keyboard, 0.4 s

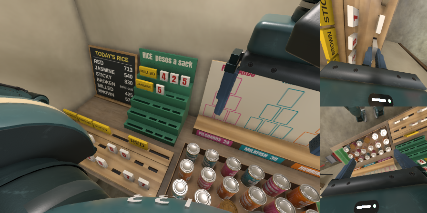R 144 153 133, 0 100 0, -83 0 56, 110. L -419 531 368, 0 100 1, -42 0 -91, 11. Base. Head 34 43. Camera 624, 0 68 73, 100 0 0

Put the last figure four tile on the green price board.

L> d34 r66 w23 x4
